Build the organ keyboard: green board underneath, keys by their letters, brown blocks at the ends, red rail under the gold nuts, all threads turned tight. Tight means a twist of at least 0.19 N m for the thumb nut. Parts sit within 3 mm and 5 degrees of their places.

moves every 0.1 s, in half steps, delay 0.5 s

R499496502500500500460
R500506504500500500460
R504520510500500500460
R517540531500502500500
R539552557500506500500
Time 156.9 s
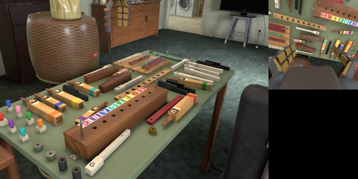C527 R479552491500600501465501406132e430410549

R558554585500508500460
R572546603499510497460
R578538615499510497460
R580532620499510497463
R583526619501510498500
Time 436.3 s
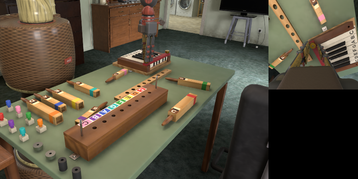C527 R514593536500600500451500587033e449442543

R490446606500478500500
R488456601502480501500
R489470578502484501500
R492480551502488501500
R497490523
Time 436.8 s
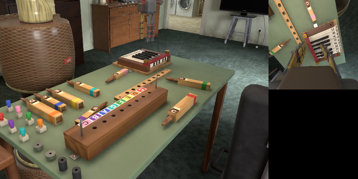C527 R512570552500600500442500581063e437428550

hold
R498498499
hold
hold
hold
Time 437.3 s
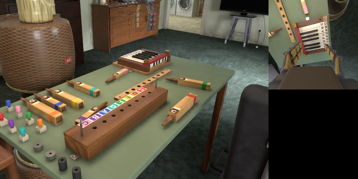C527 R510562572500600499431501572090e431423560

hold
hold
hold
hold
hold
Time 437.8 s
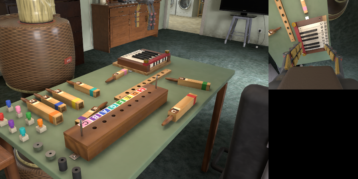C527 R511562572500600500431500572090e431423560

hold
hold
hold
hold
hold
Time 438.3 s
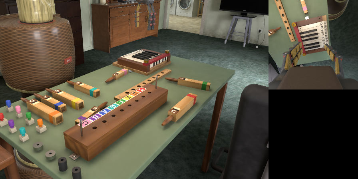C527 R511562572500600500431500572090e432423560

done
